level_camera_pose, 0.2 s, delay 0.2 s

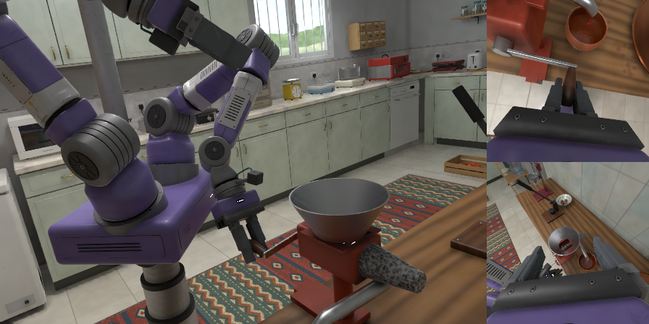R -9 -9 522, 77 63 6, 10 -3 -99, 94. L -22 369 623, 28 84 -47, -82 -4 -57, 24. Camera 504, -4 27 96, 99 13 0
R498498380577563506510497401094 L494592406528584453418496443024

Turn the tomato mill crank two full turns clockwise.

L502610411532584456417501444017
